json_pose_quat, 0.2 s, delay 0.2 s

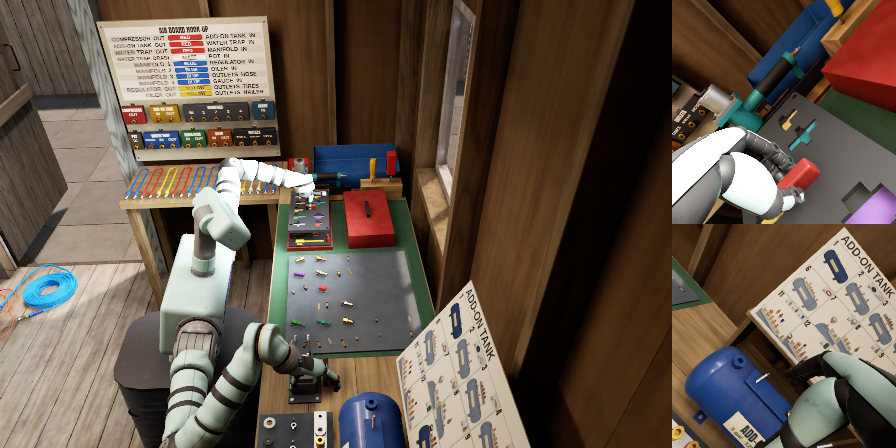R 387 -397 360, 0 0 -100, 100 0 0, 81, tips 13 -10 103, 18 89 104, 3 90 105. L 379 680 110, 0 0 -100, -3 -100 0, 8, tips 13 -29 104, 21 -50 106, 5 -50 105. Base. Camera 420 -1111 1359, 3 80 -60, 100 -6 -2
{"right": {"position": [0.387, -0.397, 0.360], "rotation": [0.000, -0.707, -0.707, 0.000], "gripper": 0.081, "thumb": [0.013, -0.010, 0.103], "index": [0.018, 0.089, 0.104], "middle": [0.003, 0.090, 0.105]}, "left": {"position": [0.379, 0.680, 0.110], "rotation": [0.000, 1.000, -0.014, -0.002], "gripper": 0.008, "thumb": [0.013, -0.029, 0.104], "index": [0.021, -0.050, 0.106], "middle": [0.005, -0.050, 0.105]}, "base": [0.000, 0.000, 0.000]}

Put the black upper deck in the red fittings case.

{"right": {"position": [0.387, -0.398, 0.360], "rotation": [0.001, -0.707, -0.707, -0.001]}, "left": {"position": [0.380, 0.680, 0.109], "rotation": [-0.001, 1.000, -0.014, -0.002], "gripper": 0.000, "thumb": [0.017, -0.050, 0.095], "index": [0.019, -0.039, 0.102], "middle": [0.005, -0.040, 0.099]}}
